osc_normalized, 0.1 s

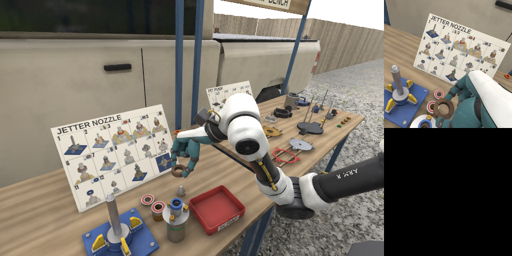R 474 -320 1041, 27 26 -93, 70 -71 0, 21, tips 15 20 125, 15 68 126, 7 45 63, -10 42 56, -22 42 51. Base. Camera 436 79 1377, 2 -88 -47, -100 -5 5

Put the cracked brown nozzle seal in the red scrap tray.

[-0.112, -0.048, -0.069, -0.007, -0.001, -0.116, 0.87, 0.000, 0.000, 0.000, 0.000, 0.000, 0.000, 0.000, 0.000, 0.000, 0.000, 0.000, 0.000, 0.000, 0.000, 0.000, 0.000, 0.000, 0.000]
